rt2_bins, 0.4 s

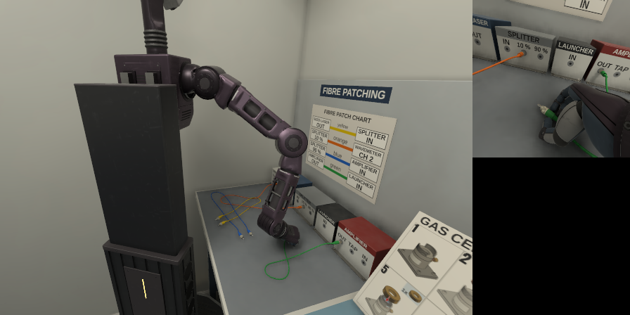R 114 -440 -2, 46 15 -88, 32 -95 0, 8, tips 15 25 90, 15 53 91, 6 36 62, -9 34 55, -18 33 50. Base. Camera -603 -404 576, 92 21 -34, 23 -97 1

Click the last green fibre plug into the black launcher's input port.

0 128 128 128 128 128 128 235 128 126 128 129 124 128 128 128 128 128 128 128 128 128 128 128 128 128
